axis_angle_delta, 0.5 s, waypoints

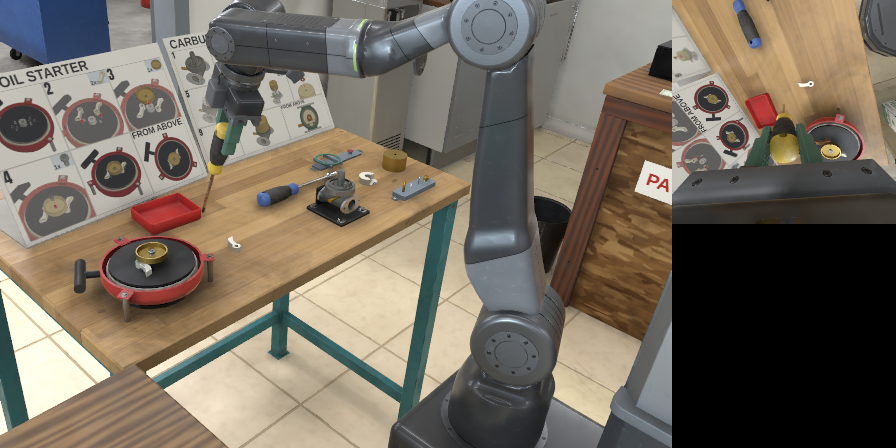R 596 97 217, 32 0 -95, -90 32 -30, 31. Base. Camera -216 750 669, 56 -66 -50, -73 -68 8

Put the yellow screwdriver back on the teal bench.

position: 0.4 -7.8 -3.0; rotation: 0.37 -0.15 -0.92 54.1; gripper: 2.9
base: 0.0 0.0 0.0
